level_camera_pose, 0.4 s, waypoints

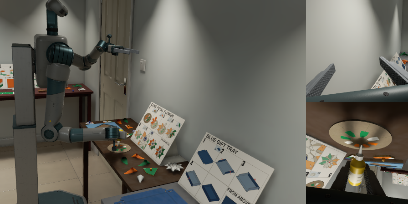R -171 688 1722, 9 42 90, -100 0 9, 37. L -128 165 1984, 91 7 -41, -41 -3 -91, 128. Camera 758, 2 25 97, 100 -7 0
R457672681509542590400500509037 L468541746591507459459497409128

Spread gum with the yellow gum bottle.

R458672680509542590400500509028
